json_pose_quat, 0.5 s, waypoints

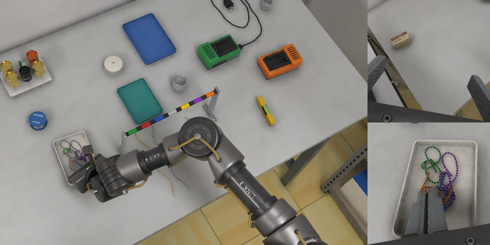R 603 124 29, 68 24 -69, 34 -94 1, 2. L 283 542 204, 80 -29 -52, -54 -72 -43, 110. Camera 27 201 1511, 36 -26 -90, -39 -91 10
{"right": {"position": [0.603, 0.124, 0.029], "rotation": [0.065, -0.905, -0.160, -0.388], "gripper": 0.002}, "left": {"position": [0.283, 0.542, 0.204], "rotation": [0.046, -0.792, 0.368, -0.485], "gripper": 0.110}}

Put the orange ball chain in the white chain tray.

{"right": {"position": [0.603, 0.125, 0.030], "gripper": 0.020}, "left": {"position": [0.283, 0.541, 0.204]}}
